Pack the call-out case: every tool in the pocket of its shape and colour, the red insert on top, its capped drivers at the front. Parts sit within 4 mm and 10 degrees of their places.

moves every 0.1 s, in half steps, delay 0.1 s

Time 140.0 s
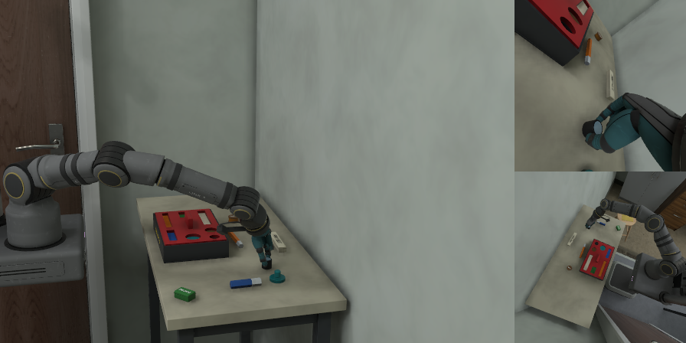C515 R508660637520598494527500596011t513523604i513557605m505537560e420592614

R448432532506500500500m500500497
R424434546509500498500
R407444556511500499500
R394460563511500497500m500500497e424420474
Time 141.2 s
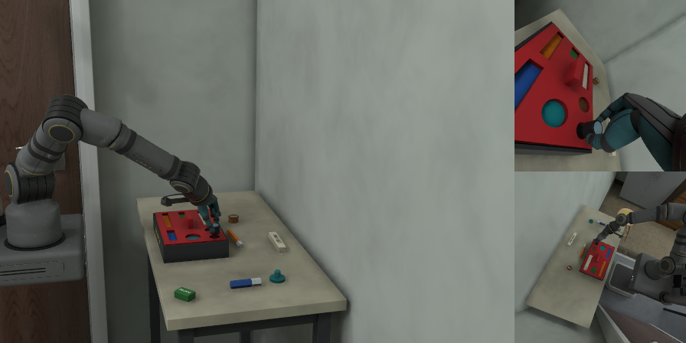C515 R474647659524597507527487595011t513523604i513557605m505538553e396564605

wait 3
R501504498
R501510498501498502500
R501512498
hold
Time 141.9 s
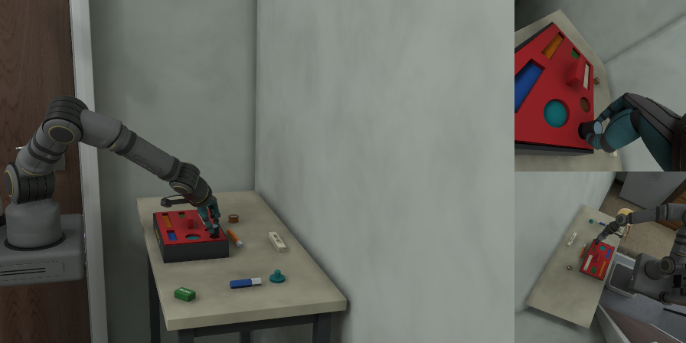C515 R474648659524597507527486595011t513523604i512557605m505538553e396565604

R501504498
R499504496498500499500
R499506498494500500500
R499506502489500503500
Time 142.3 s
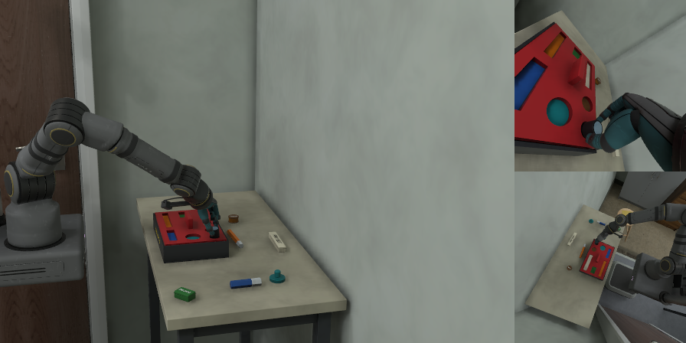C515 R474649659523597507526486595011t513523604i512557605m505538553e397566604

R502508507482500506500
R504510507478500507500
hold
R501502502491502502500
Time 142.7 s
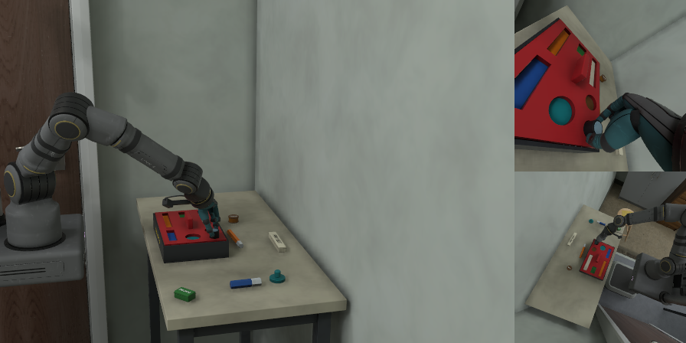C515 R474651659521598499527496596011t512524604i512557605m505538553e398563610

hold
hold
hold
R500500500t500504499i501495499
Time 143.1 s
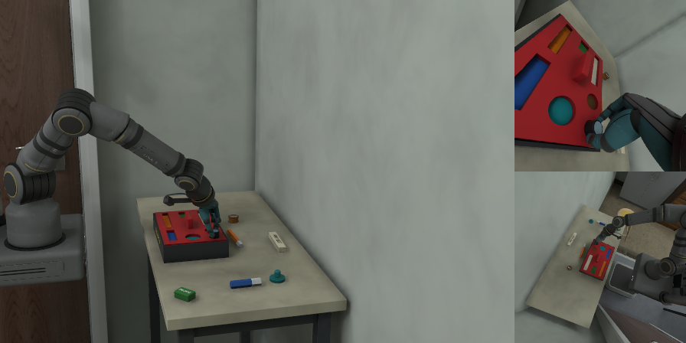C515 R474651660520598495527500596011t512524604i512557605m505538553e399562612

Rt499500500i500499500
Rt500499500i500501500
R500498500t500499500i500502500
R500496500t500498500i500502500
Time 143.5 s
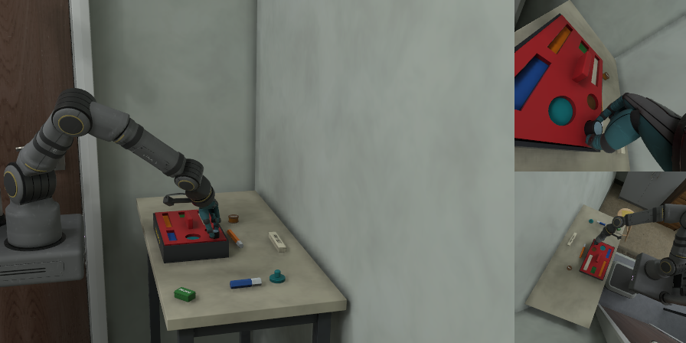C515 R474651660520598495527500596013t512522604i512558606m505538553e399562612

R500492500t500497500i500503500
R500474500t500496500i500503500
R506460502500502500500m500499504
R526464511501516502500i500501500m500500505
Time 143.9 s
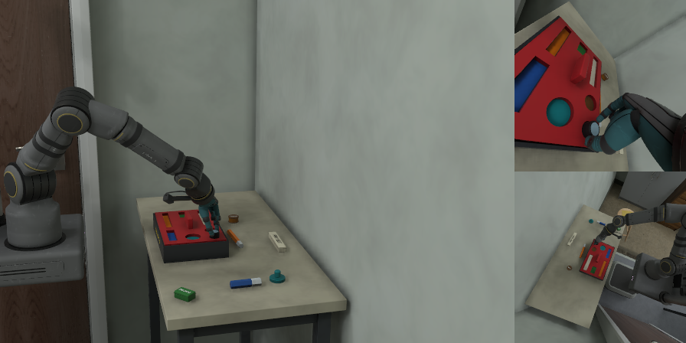C515 R474648660520598495528500596018t512519604i512561606m505538553e398561613

R552482522502534507500m500500505
R572498531504550509500t501499500m500500505
R584504536504558509500m500500502
R585506537506562510500m500500502
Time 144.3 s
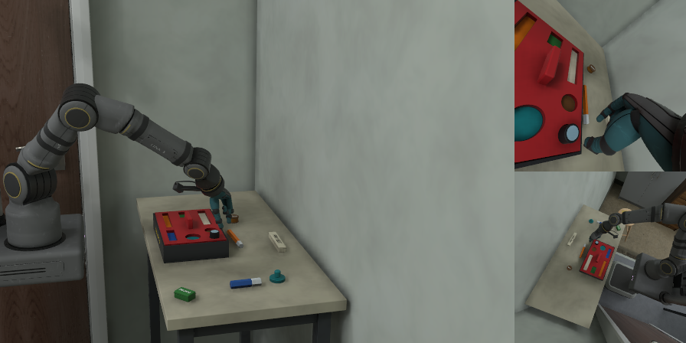C515 R482645663514599492547500588019t512517604i512562606m505537559e400560619

R587506537506562508500m500500502
R587508537508562508500m500500503
R587510537509562506500m500500502
R587516537509562504500
